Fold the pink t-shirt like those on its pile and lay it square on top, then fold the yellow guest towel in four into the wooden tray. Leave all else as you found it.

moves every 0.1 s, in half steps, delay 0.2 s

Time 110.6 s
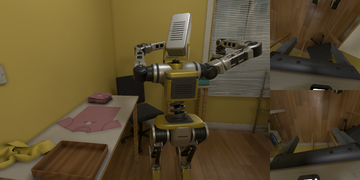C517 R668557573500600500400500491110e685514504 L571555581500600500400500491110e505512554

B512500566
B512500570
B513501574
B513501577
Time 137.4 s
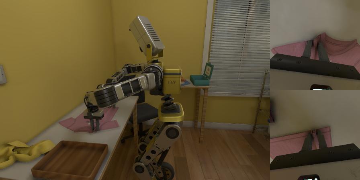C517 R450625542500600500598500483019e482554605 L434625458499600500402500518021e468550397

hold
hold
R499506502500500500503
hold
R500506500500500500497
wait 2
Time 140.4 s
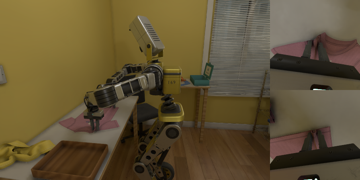C517 R450625542499600500598500482019e482554605 L434625458500600500402500518021e468550397

hold
R502506501500500500497
hold
hold
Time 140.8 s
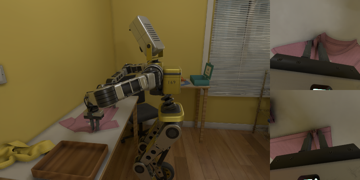C517 R450625542500600500598500482019e482554605 L434625458500600500402500518021e468550398

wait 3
R499506502501500498503
hold
R500506500500500500500
R502506501500500500497
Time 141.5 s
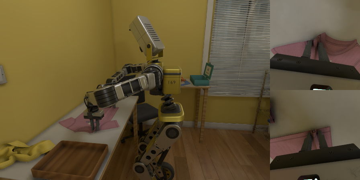C517 R450625542500600500598500482022e482554605 L434625458500600500402500518021e468550397

hold
hold
R500506500500500500495 L501506498501500498493
hold
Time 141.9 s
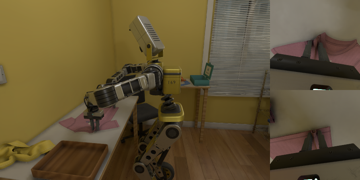C517 R450625542500600500598500482019e482554605 L434625458500600500402500518021e468550397

hold
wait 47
R499506502501500498495 L502506499498498499494
hold
R500506500500500500500
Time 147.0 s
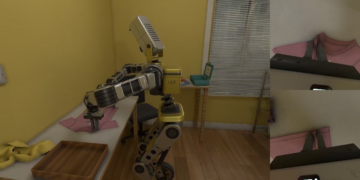C517 R450625542500600500598500482012e482554605 L434625458500600500402500518007e468550397

R502506501500500500497
hold
R502506501500500500504
R502506501500500500495 L501506498501500498495
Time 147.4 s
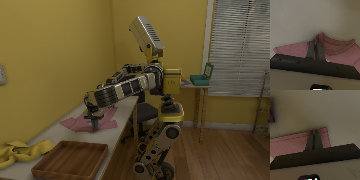C517 R450625542500600500598500482005e482554605 L434625458500600500402500517007e468550397

hold
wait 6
R499500502 L501500498
R499492502 L501494498
R499484502 L498484499
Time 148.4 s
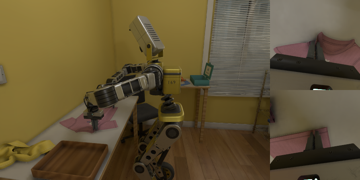C517 R450625542499600500598501482004e482554605 L434625458500600501402500518004e468550397

R500476500 L498476499
R498474501 L500472500
R498472501 L498470499
R498466501499500502500 L496466501499500504500
